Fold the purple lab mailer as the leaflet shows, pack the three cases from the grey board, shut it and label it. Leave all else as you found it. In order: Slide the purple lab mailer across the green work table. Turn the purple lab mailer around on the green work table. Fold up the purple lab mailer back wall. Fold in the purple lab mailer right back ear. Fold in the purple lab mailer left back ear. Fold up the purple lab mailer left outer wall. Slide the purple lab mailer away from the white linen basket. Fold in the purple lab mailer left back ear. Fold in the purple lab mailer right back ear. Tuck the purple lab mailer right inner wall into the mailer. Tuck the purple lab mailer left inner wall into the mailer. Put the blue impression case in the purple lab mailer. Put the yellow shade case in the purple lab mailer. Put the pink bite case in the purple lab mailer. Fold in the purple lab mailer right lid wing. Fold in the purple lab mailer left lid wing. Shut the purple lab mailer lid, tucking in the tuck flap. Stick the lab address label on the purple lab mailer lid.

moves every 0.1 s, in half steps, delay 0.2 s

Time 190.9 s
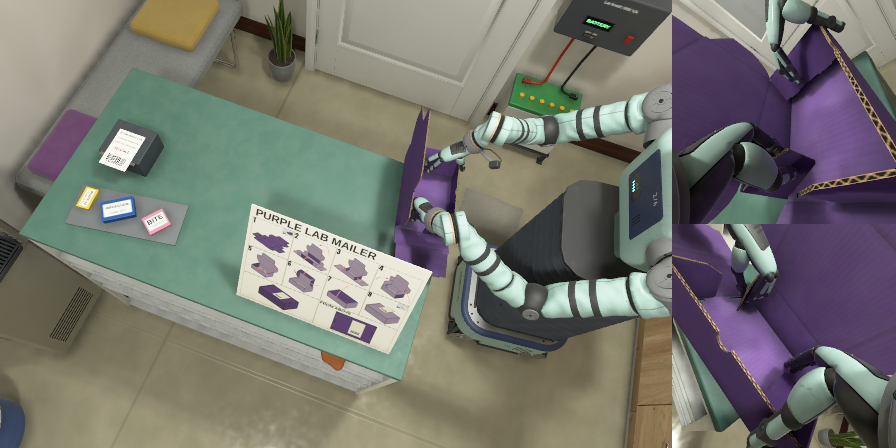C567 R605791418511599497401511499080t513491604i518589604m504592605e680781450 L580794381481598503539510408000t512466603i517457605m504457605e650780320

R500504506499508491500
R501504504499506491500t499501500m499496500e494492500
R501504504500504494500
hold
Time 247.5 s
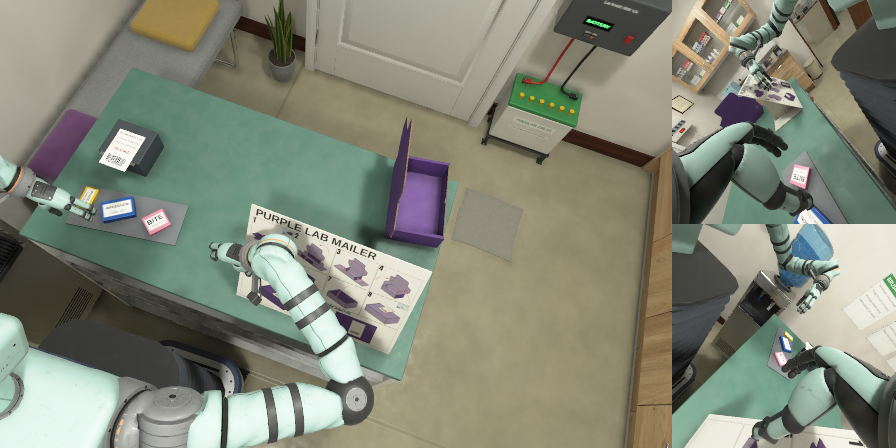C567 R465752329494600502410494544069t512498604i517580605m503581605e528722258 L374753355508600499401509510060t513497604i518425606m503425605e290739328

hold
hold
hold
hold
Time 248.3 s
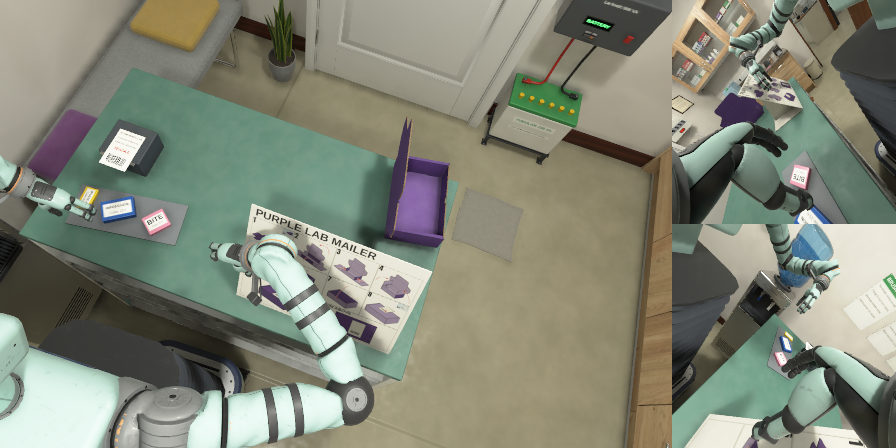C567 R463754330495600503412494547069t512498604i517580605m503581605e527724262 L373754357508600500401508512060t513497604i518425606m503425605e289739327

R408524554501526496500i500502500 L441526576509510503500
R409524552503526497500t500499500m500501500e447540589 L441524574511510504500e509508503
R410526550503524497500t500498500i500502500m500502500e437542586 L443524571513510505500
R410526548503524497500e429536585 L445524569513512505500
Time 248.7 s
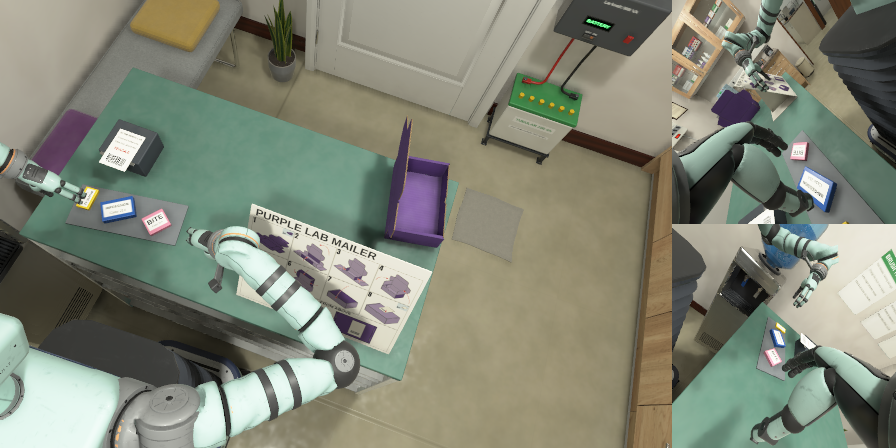C567 R445759341498600503421497561073t512496604i517583605m503582605e517732281 L361759372506600505402505520061t513497604i518424606m503424605e290740327

R410526548503524497500e425532579 L449520565511510504500
R411526551503526497500e416528574 L469512540508506503500
R411524551503526497500t500499500i500501500m500502500e410524565
R410524548503524497500 L498496499
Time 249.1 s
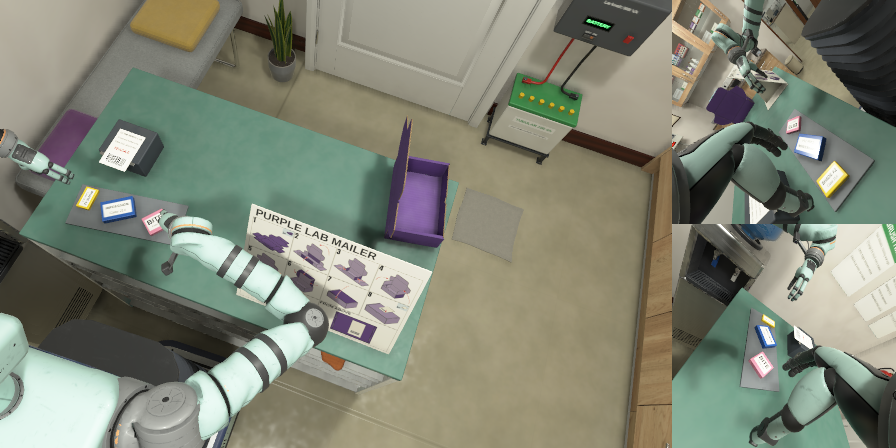C567 R425766352502600503433499574077t512494604i517584605m503584605e500738299 L349765387505599512404501528061t513498604i518424606m503424605e293741330

R411526547503524497500t500498500i500502500
R412526549503524497500
R413526552503524497500m500501500
R412526549503524497500
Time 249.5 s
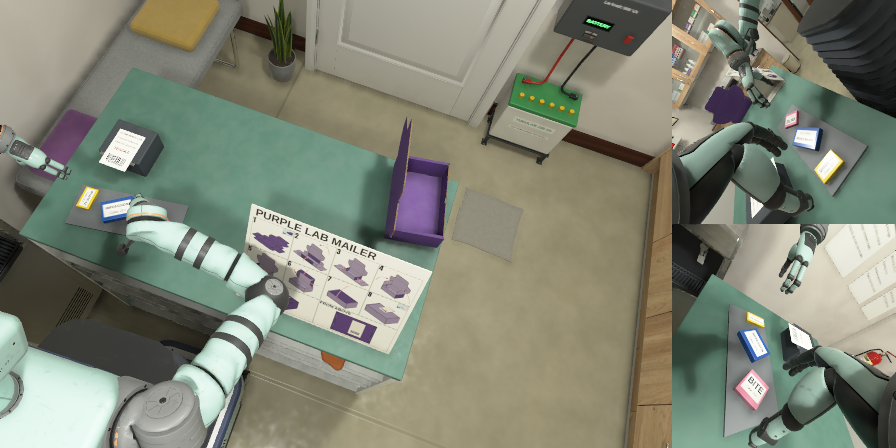C567 R403773365506600503450500587080t512492604i518587605m503586605e478741311 L348765388504599513404500528061t513498604i518424606m503424605e293740330

R413526547504524495500t501499500i500501500m500502501
R422522544503522497500e391482518
R436518536504518499500m500501500e409466516
R463508519504512499500e447472511
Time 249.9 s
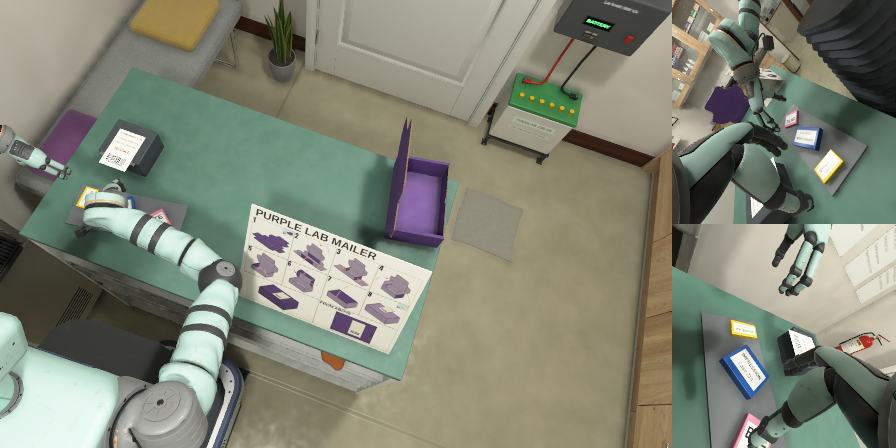C567 R386779375509600502465502594080t513492604i518587605m503587605e453739316 L348765388504599513404500528061t513498604i518424606m503424605e293740330

hold
hold
hold
hold
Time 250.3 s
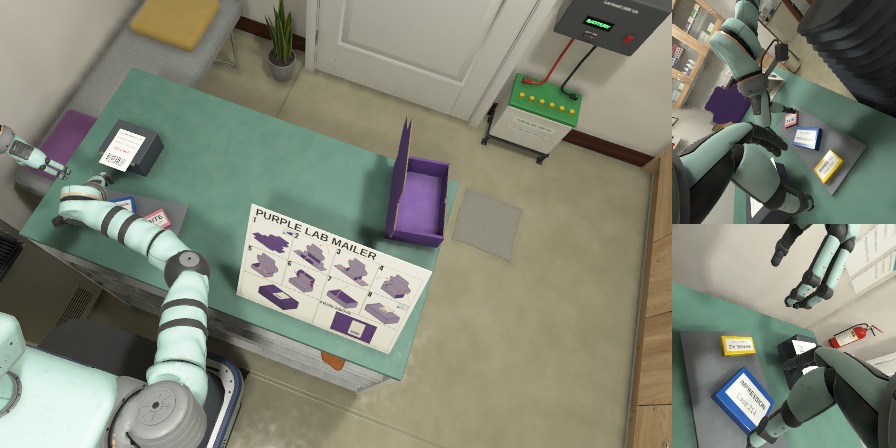C567 R379781379510599502472501596080t513491604i518587605m503588605e447735317 L348765388504599513404500528061t513498604i518424606m503424605e293740330

R499498497
R499512497e494496500
R499538497e491492501
R500556500e486490503
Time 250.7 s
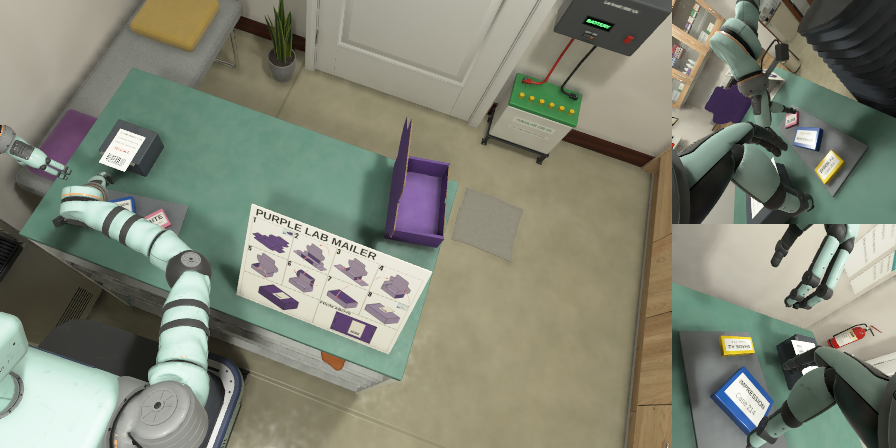C567 R379782379510599503471500596080t513491604i518587605m503588605e447735317 L348765388504599513404500528061t513498604i518424606m503424605e293740330

R502560501e482492502
R503548499502502501500t500501500i501500500m500499500e482494502
R501532496t500506501i500497501m500498500e485496499
R501518496t500504501i500499500e488500498
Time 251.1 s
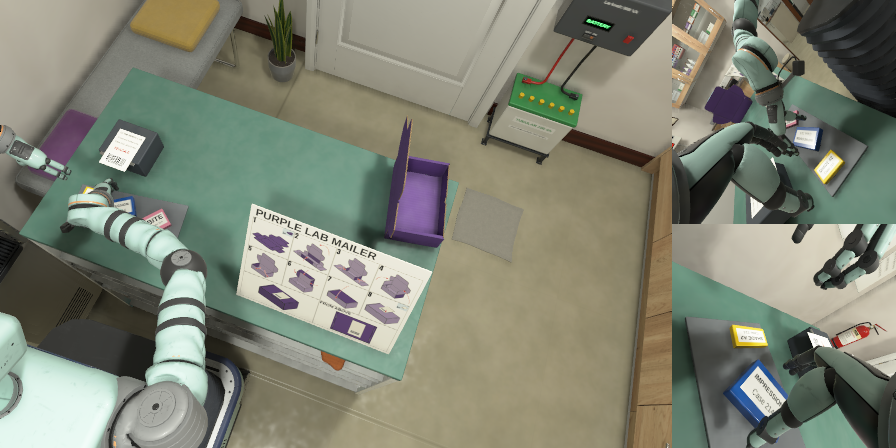C567 R379795379510599503472500596080t513491604i518587605m503588605e444733318 L348765388504599513404500528061t513498604i518424606m503424605e293740330

Rt500506500i500497500m500495500
R503500499t499505500i500499499m500495500
Ri500500499m500495500
Rt499504500i500502499m500495500
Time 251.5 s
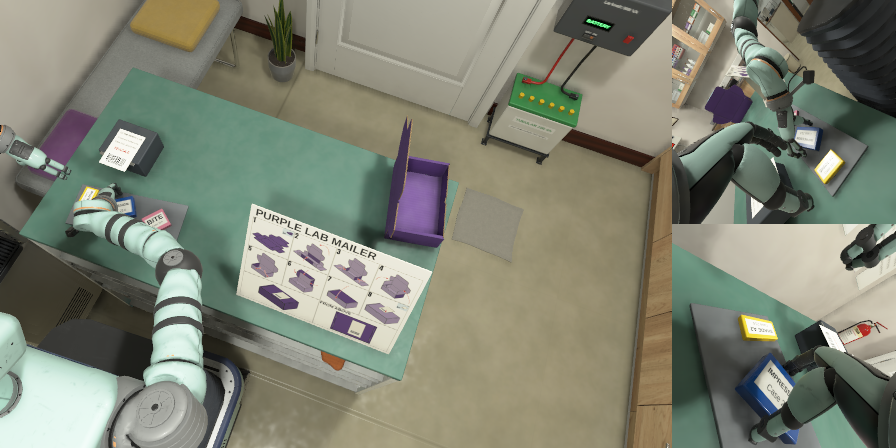C567 R379799379510599504472499596073t513497605i518581607m503584605e442733317 L348765388504599513404500528061t513498604i518424606m503424605e293740330

Rt500504500i500502499m500495500
Rt500504500i500507498m500495500
Rt500504500m500495500
Rt500505500m500495500
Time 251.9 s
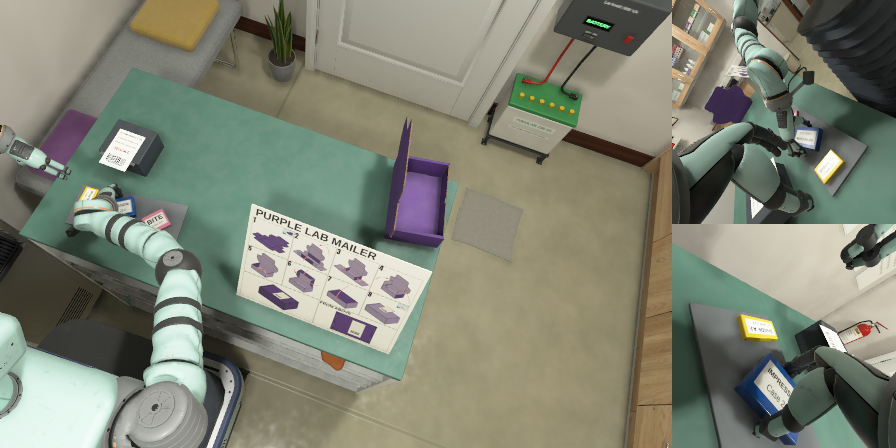C567 R379799379510599504472499596065t512501605i518580607m504578605e442733317 L348765388504599513404500528061t513498604i518424606m503424605e293740330

Rm500495500
Rt500505500m500495500
Rt500505500m500495500
Ri500499500m500499500
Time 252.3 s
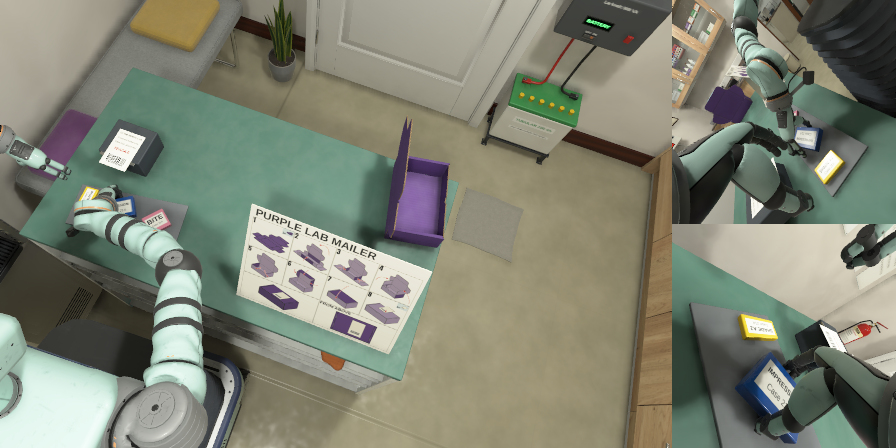C567 R379799379510599503472500596062t512504604i518585605m504572605e442733317 L348765388504599513404500528061t513498604i518424606m503424605e293740330

Rt501511500i500495501m500498500
Rt501518499i500491502m500496499
Ri500494501m500494499
R501498496t501517499m500491499
Rm500490499
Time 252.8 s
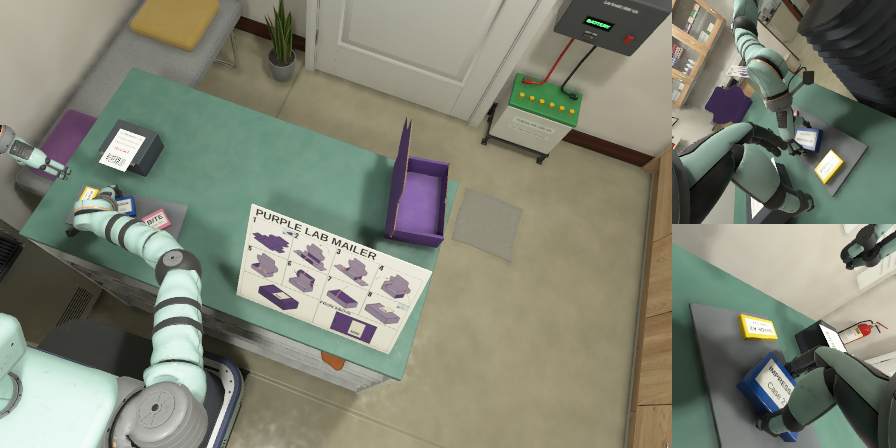C567 R379799379510599503472499596056t513507605i517578607m503573605e442733317 L348765388504599513404500528061t513498604i518424606m503424605e293740330

hold
hold
R501476496e503480510
R504452495e511460517
R513440488500496500500e530458517
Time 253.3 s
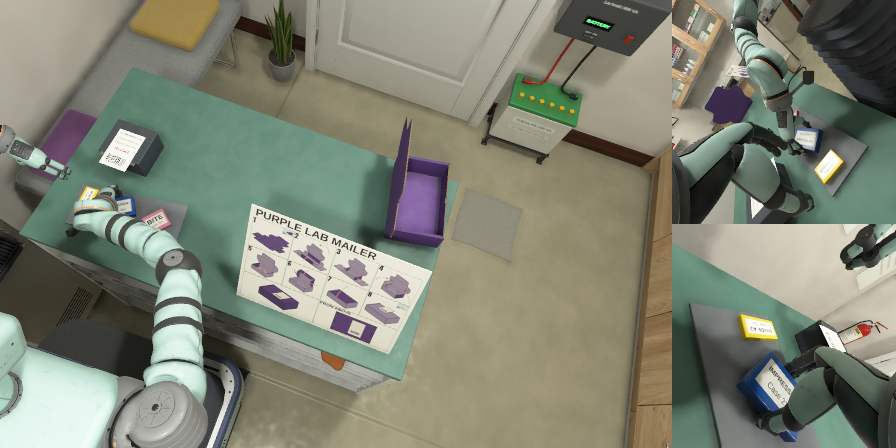C567 R379797379510599504472499596055t513507605i517578607m503572605e443732318 L348765388504599513404500528061t513498604i518424606m503424605e293740330

R527436478500490500500e554462515
R545438463498484499500e579464511
R562442452498478499500e597466503
R574452444498474499500t499517498e608482488 L503496497
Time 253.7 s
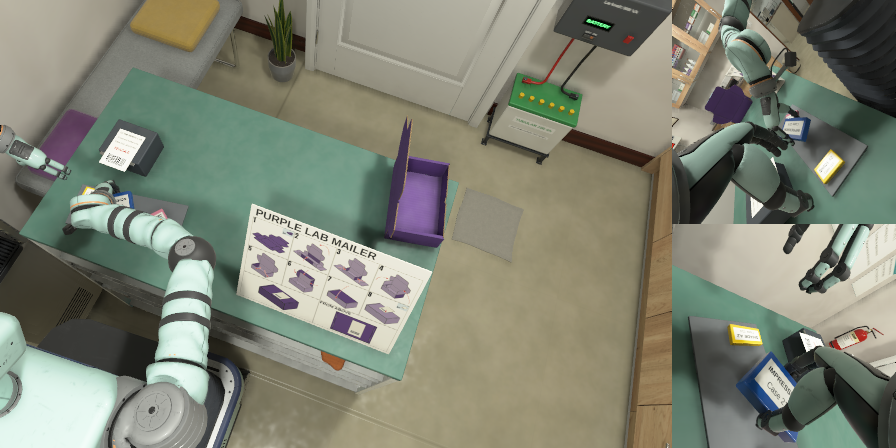C567 R385784375510599505465499594055t513507605i517578607m503572605e456723322 L348765388504599513404500528061t513498604i518424606m503424605e293740330

R579460441498472499500e610486478
R581466440498472499500e606480470
R582468438498470499500e603474463 L503502497
R580468437498470499500e599470455 L517530493
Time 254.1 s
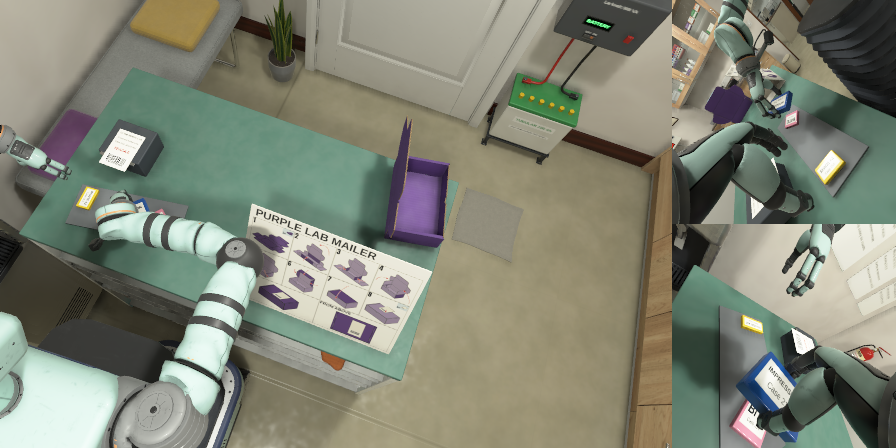C567 R404774361509599507444499583055t512507605i517578607m503572605e481718318 L349765388504599513404500528061t513498604i518424606m503424605e293740330

R579468439498472499500e596466447 L533560491
R581466440498472499500 L538568490501498503500
R582466438497470501500 L534562489
R582466438497470501500 L522536491
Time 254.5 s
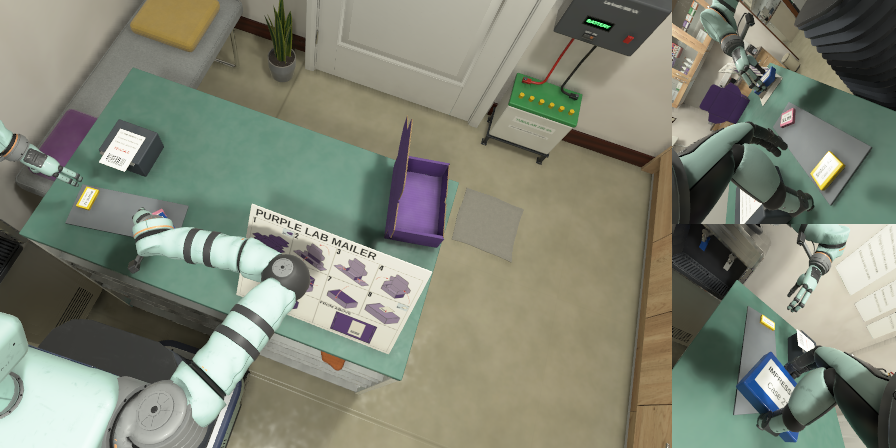C567 R419768350507599509429499571055t512507605i517578607m503572605e502711306 L354776387503599513404500528061t513498604i518424606m503424605e297748329

R580466437498472499500
R579466439498472499500
R579466439498470499500
R579466439498470499500
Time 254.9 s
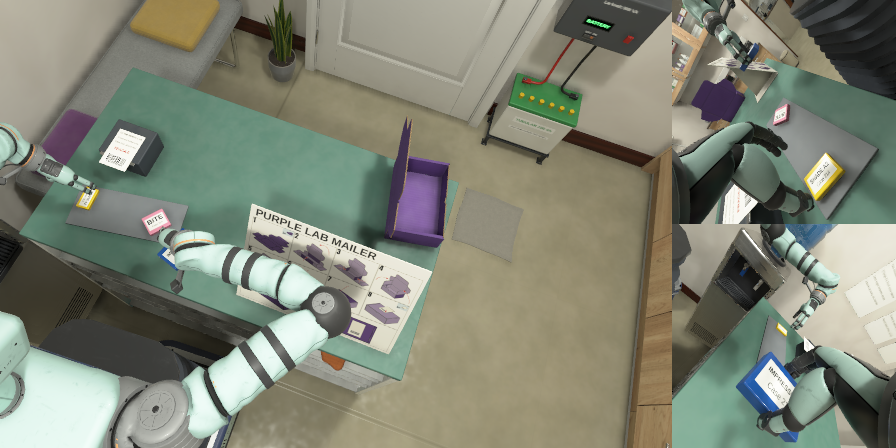C567 R440760335505599510414499551055t512507605i517577607m503572605e519701287 L357781386503599514404499527061t513498604i518424606m503424605e299751328

R575470444498472499500
R546480466500484500500
R515492488500494500500
hold
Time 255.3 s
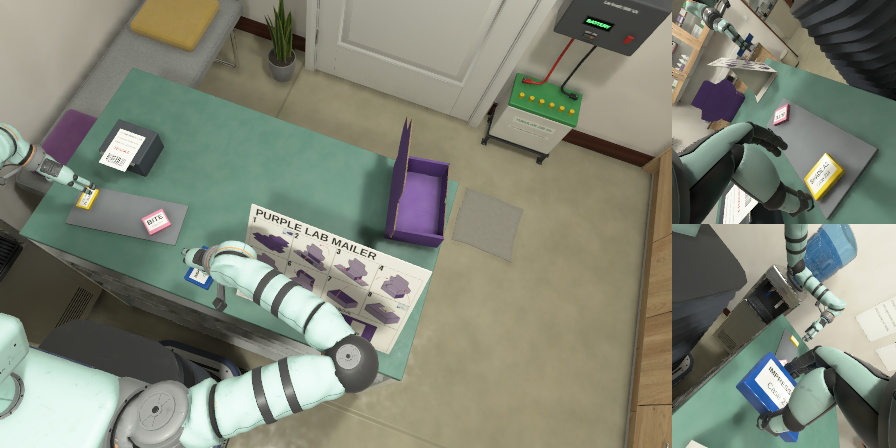C567 R452755326503599511407498537055t512507605i517577607m503572605e526694268 L357781386503599514404499527061t513498604i518424606m503424605e299751328

R497498501498500499500i500500499
hold
hold
hold
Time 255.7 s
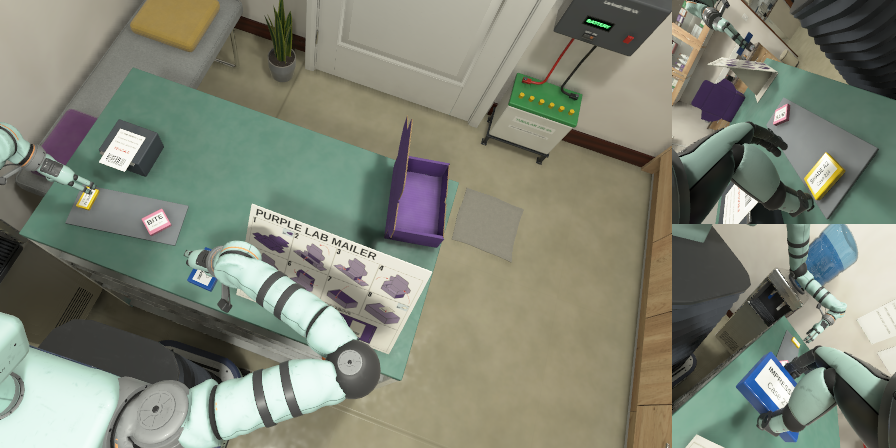C567 R452755327503599510407499536055t512507605i517578607m503572605e526695268 L357781387503599514404499527061t513498604i518424606m503424605e299751328

hold
hold
hold
L499526497499500497500
L499554497
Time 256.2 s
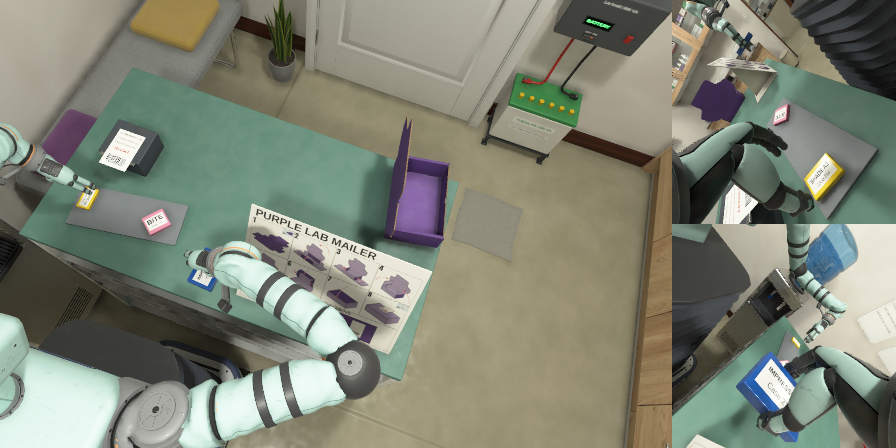C567 R452755326503599510407499536055t512507605i517578607m503572605e526695268 L357781386503599514404499527061t513498604i518424606m503424605e299751328

L501560498
L501554498t500498500i500502500m500502500
L499540497t500495500i500501500m500501500
L499526496t500490500i500504500m500503500
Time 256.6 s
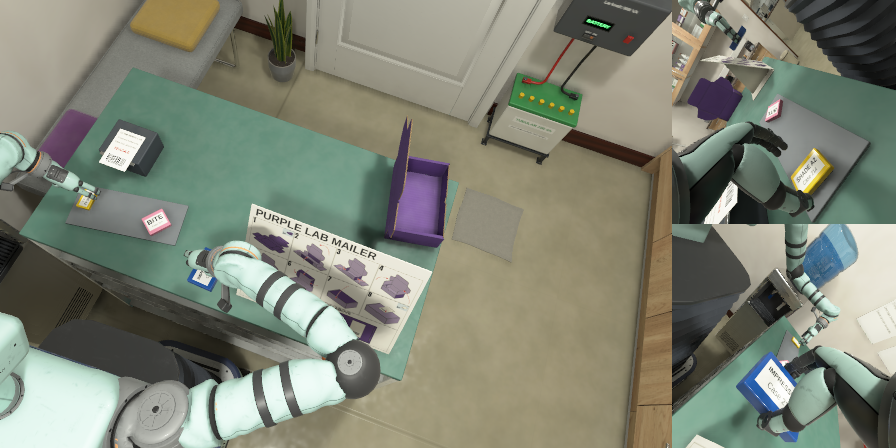C567 R452755326503599510407499536055t512507605i517578607m503572605e526695268 L357793387504599513404501527061t513498604i518424606m503424605e302757325

L501514496t500495500m500504500
L501504498t500497500i500504500m500505500
Li500504500m500505500
Lt500496500i500503500m500501500
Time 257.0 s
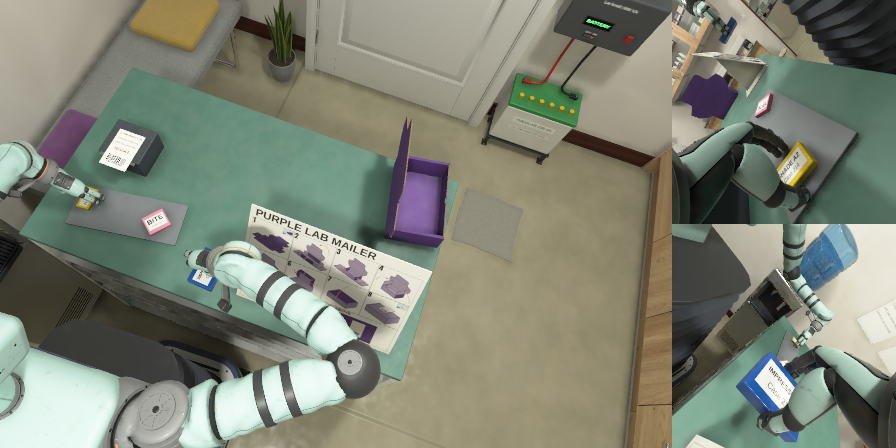C567 R452755326503599510407499536055t512507605i517578607m503572605e526694268 L357798386504599513404501527051t513490604i518427605m503427605e303758324

Lt500490500i500506500m500501500
L498498499t501485498i500510499m500503499
Lt501484497i500512499m500505499
Lt501486497i500512499m500507499
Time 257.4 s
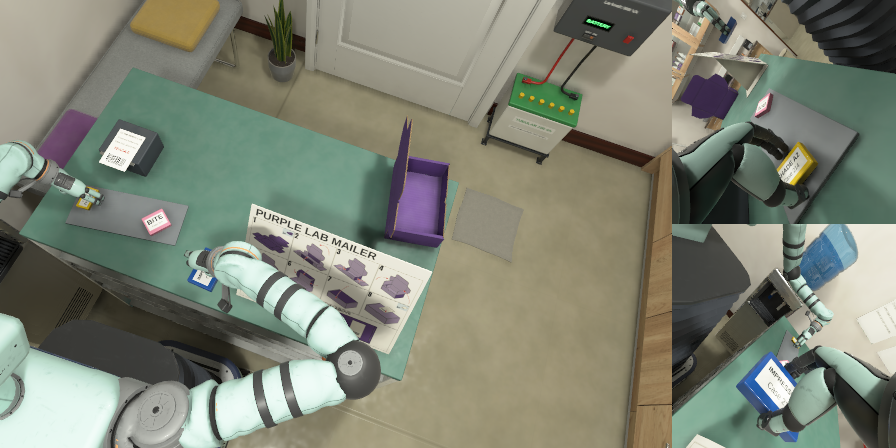C567 R452755326503599510407499536055t512507605i517578607m503572605e526695268 L357798386504599513404501527043t513485604i518428605m503430605e303758324

Lt500489498i500511499m500506500
Li500512499m500506500
Lt501489497m500506499
Lt501487497i500512498m500506499
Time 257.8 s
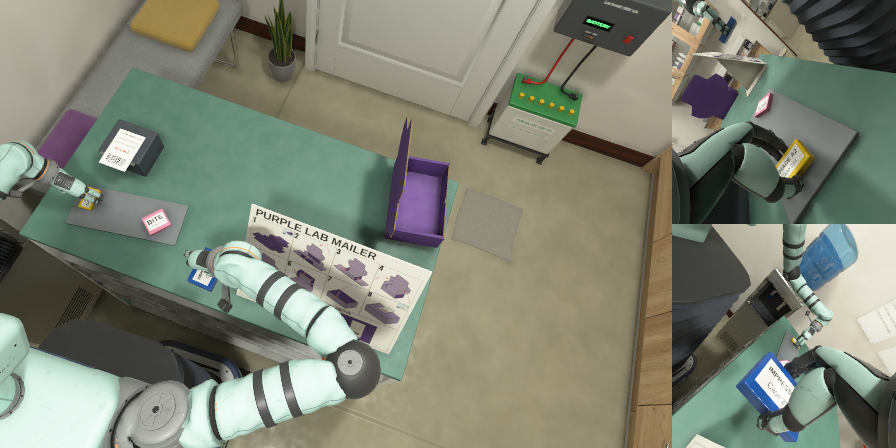C567 R452755326503599510407499536055t512507605i517578607m503573605e526695268 L357798386504599513404501527032t513478603i518434605m503434605e303758324

Lm500506499
hold
hold
L499478497
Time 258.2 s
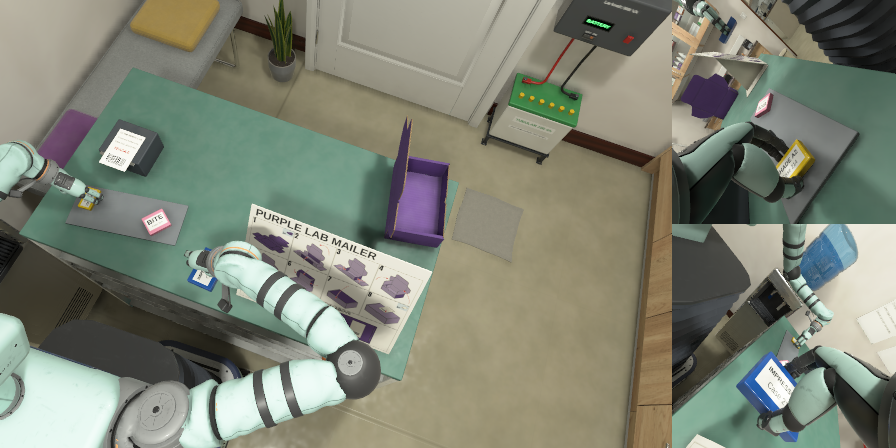C567 R452755326503599510407499536055t512507605i517578607m503573605e526695268 L357798386504599513404501527031t513479604i518435605m503435605e303758324

L499458497
L503446491
L509440482
L520436467t502485496e485486501
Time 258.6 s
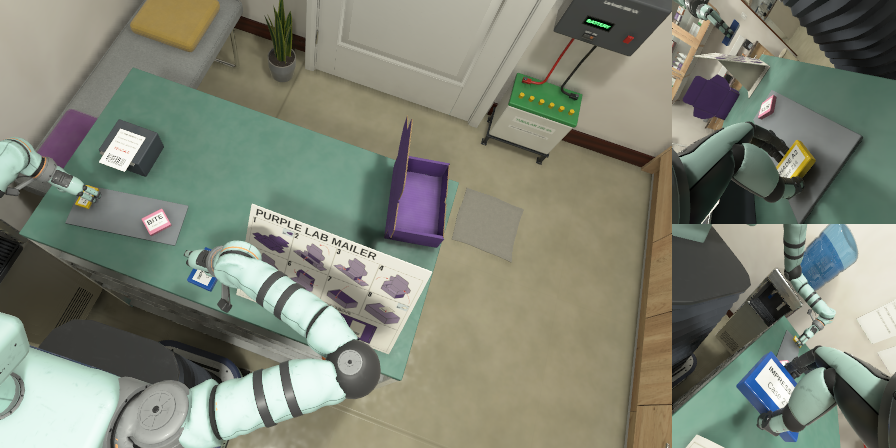C567 R452755327503599510407499536055t512507605i517578607m503573606e526695268 L357791386504599513404500527031t513479604i518436605m503435605e301755325

L530434451
L538440437499498497500
L542450430
L545454429
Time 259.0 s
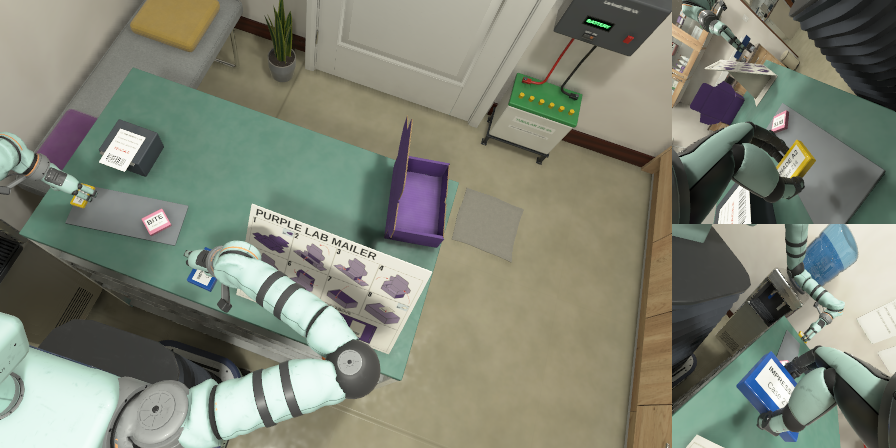C567 R452755326503599510407499536055t512507605i517578607m503573606e526695268 L363779378504599514404500527031t513479604i518436605m503435605e296752324

L545454427
L545454427498500499500e502494507
L545454427
L545454427
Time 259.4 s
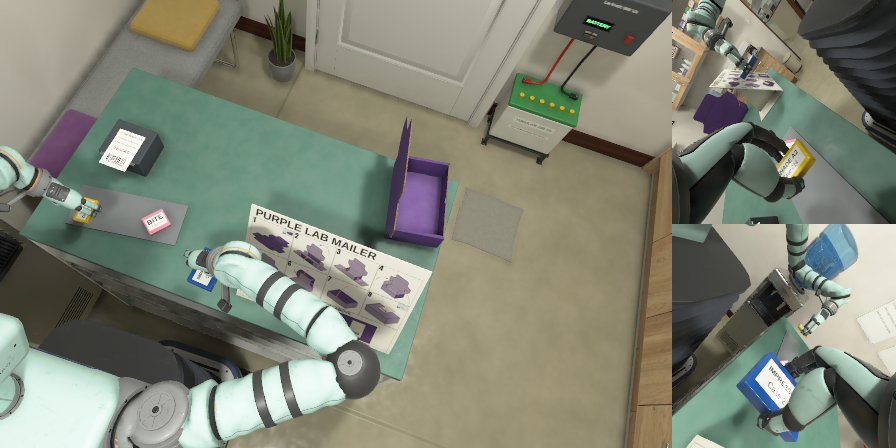C567 R452755326503599510407499536055t512508605i517578607m503573606e526695268 L373769362504599514403500526031t513479604i518436605m503435605e295749325

L542458432499498497500
L524474458
L508490484
hold
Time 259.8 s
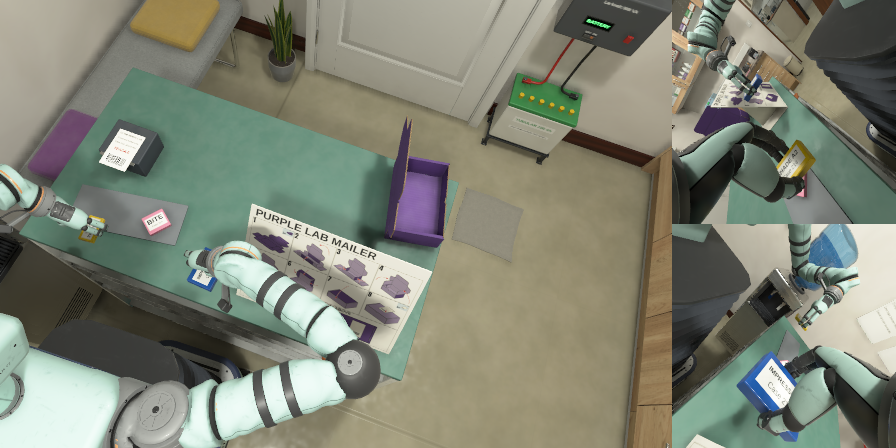C567 R452755326503599510407499536055t512508605i517578607m503573606e526694268 L382760347504599514403501525031t513479604i518436605m503436605e296746329

hold
Rt499515499m501490499
hold
B500499501
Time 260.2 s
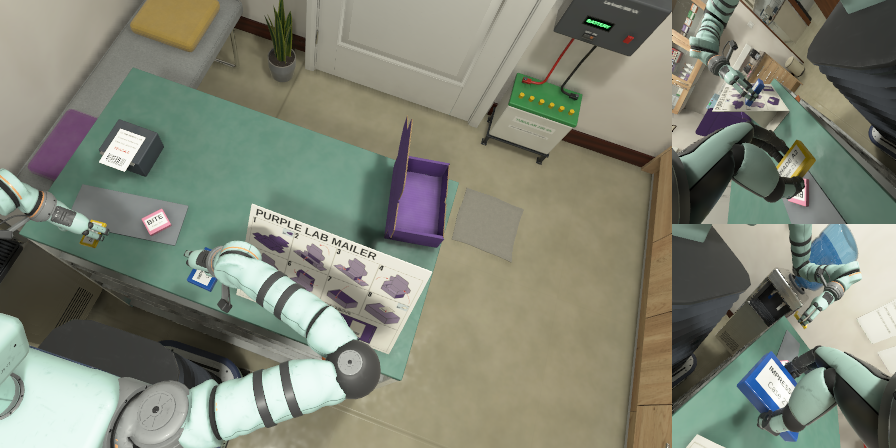C567 R452755327503599510407499536055t512508605i517578607m503573606e526694268 L383760347505599513403501525031t513479604i518436605m503436605e296747329

B498496502
B496492504
B495487506
B493482508
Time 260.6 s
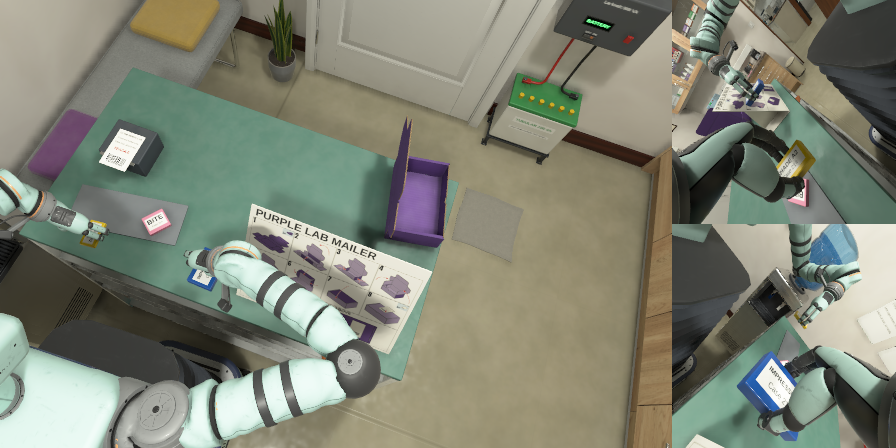C567 R453755326503599510407499536055t512508605i517578607m504573606e527694268 L383760346505599513403502524031t513479604i518436605m503436605e297747327

R506498496 B491478510
B490474512
B488470514
B486466516
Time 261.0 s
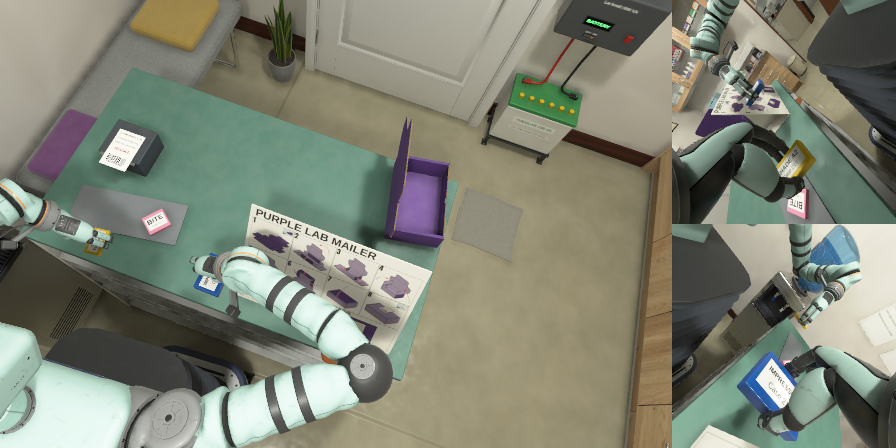C567 R459755321503599510406499533055t512508605i517578607m504573606e535694266 L389760339504599513402501521031t513479604i518436605m503436605e303747318

B485462518
B484458520
B482455521
Rt501515499 B481452523
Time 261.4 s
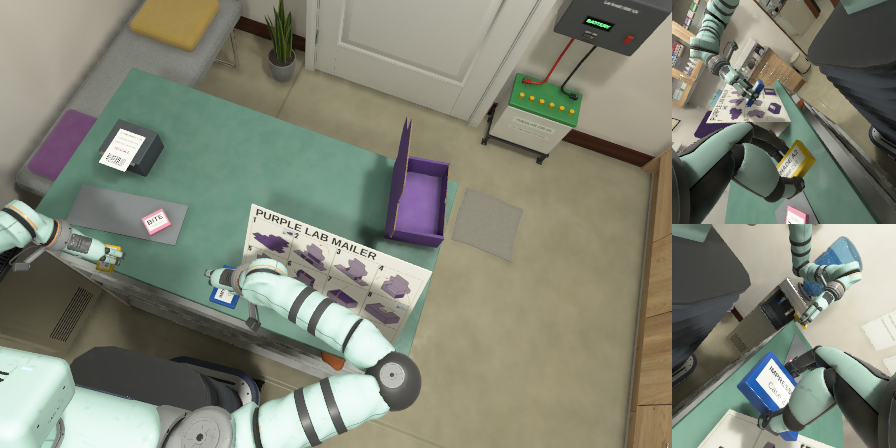C567 R468755315502599511404499528055t512508605i517578607m504573606e549694263 L396760329504599514401501517031t513479604i518436605m503436605e314747301

B480448524
B479445525
B478443527
B477441528
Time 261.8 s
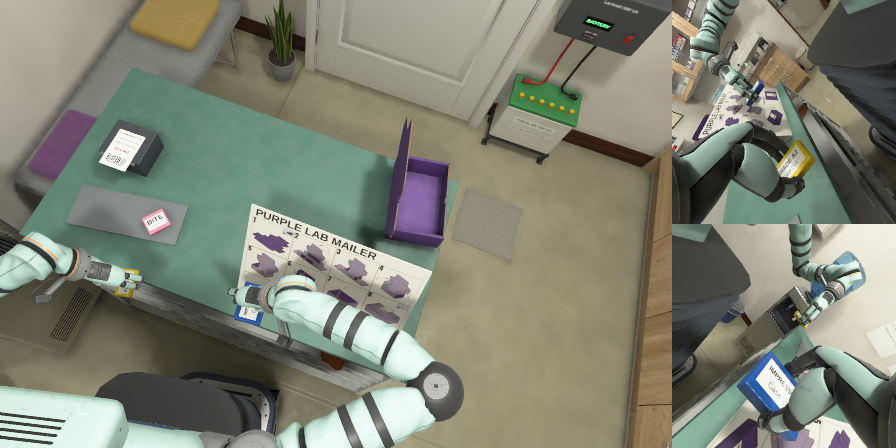C567 R485755304501599511402499520055t512508605i517578607m504573606e567695259 L412760313503599514400501508031t513479604i518436605m503436605e331747281

B476439529
B476437530
B475435530
B474434530
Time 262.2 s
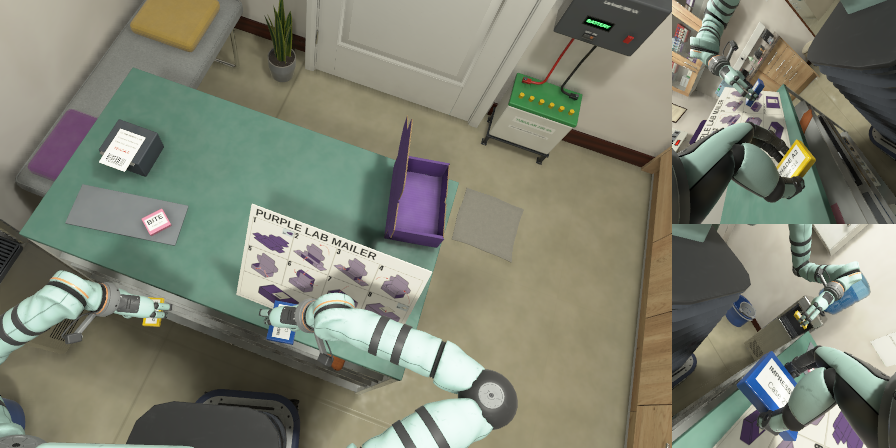C567 R501755296501599511401499513055t512508605i517578607m504573606e590695257 L428760299501599514400501500031t513479604i518436605m503436605e352747257

B474433531
B475432532
B475432532
B474432532
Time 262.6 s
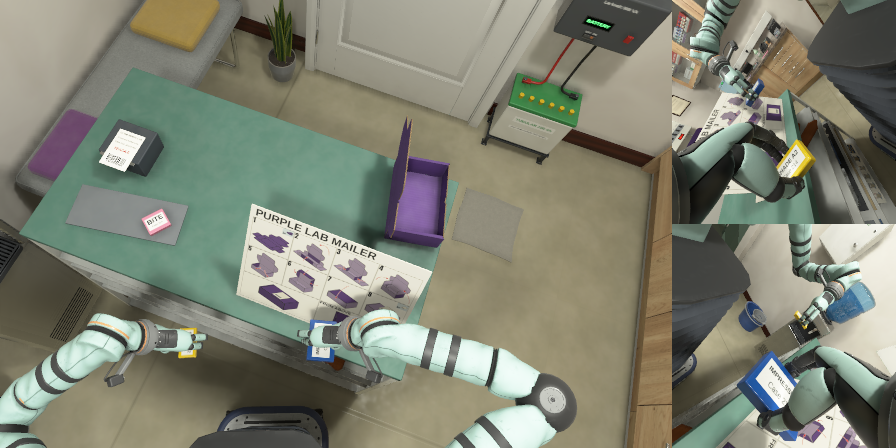C567 R525755286499599511400499502055t512508605i517578607m504573606e615695257 L453760281500599514401501490031t513479604i518436605m503436605e378747234

B474432532
B474433531
B474434531
B475435531
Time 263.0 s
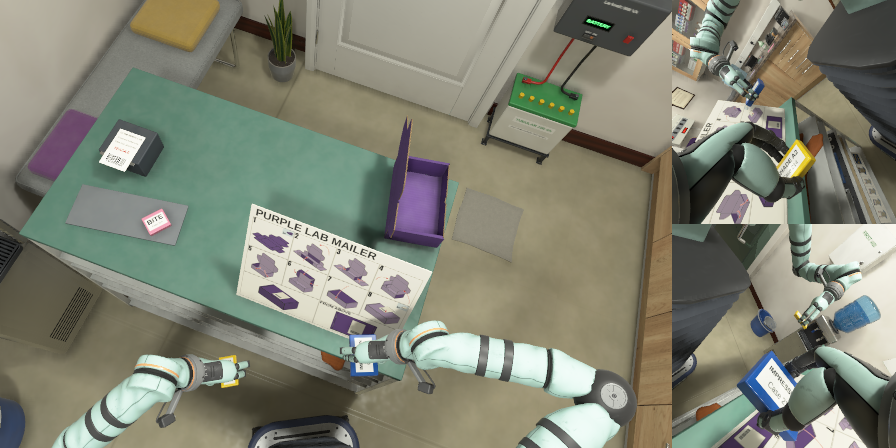C567 R545755280498599511400499493055t512508605i517578607m504573606e640695260 L473760269499599514402501481031t513479604i518436605m503436605e407747213

B476437530
B477439528
B477440527
Li499510499m501505499 B478442527
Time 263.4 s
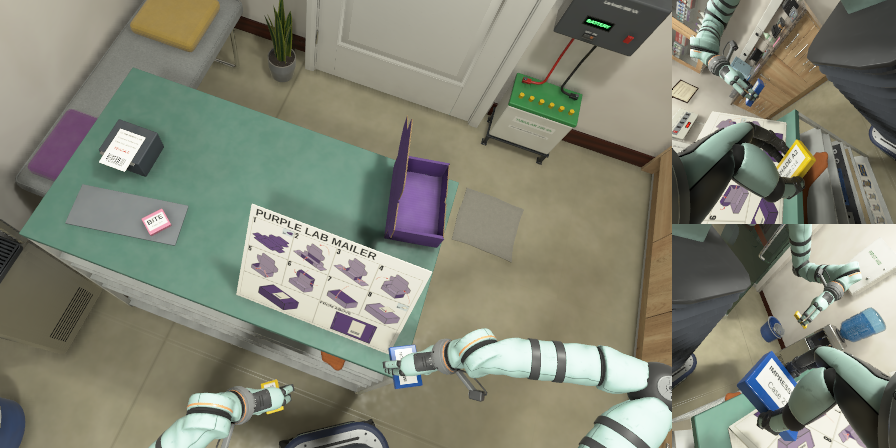C567 R570755276497599510402499482055t512508605i517578607m504573606e663695265 L499760257497599514404501471031t513479604i518436605m503436605e435747196

B479445526
B480449524
B481451523
B482454522
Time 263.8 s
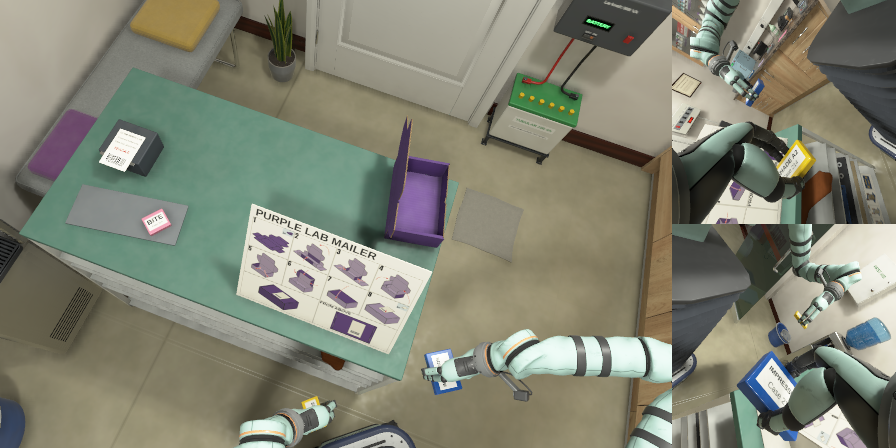C567 R587755274496599510403499475055t512508605i517578607m504573606e682695270 L518760250496599513407501464031t513479604i518436606m504435605e461747184

B483458520
B485462518
B486466516
B487469514
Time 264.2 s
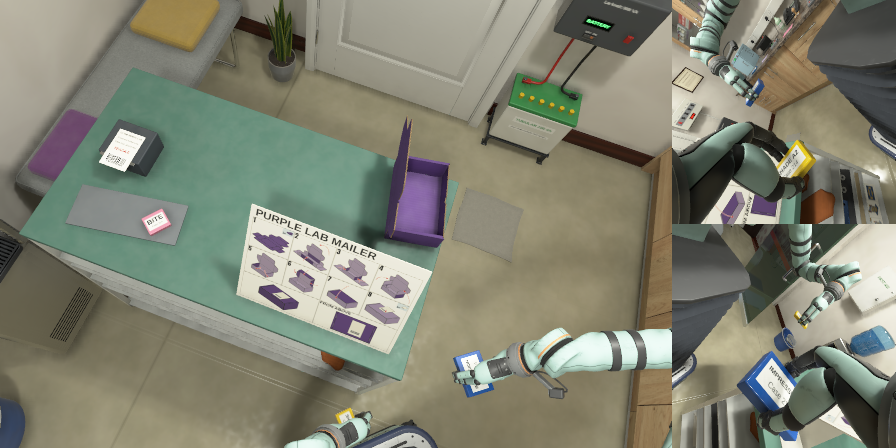C567 R602755274496599510405499469055t512508605i517578607m504573606e697695276 L535760245495599513409501458031t513479604i518436606m504435605e482747176

B489473513
B491477511
B493482508
B495487506
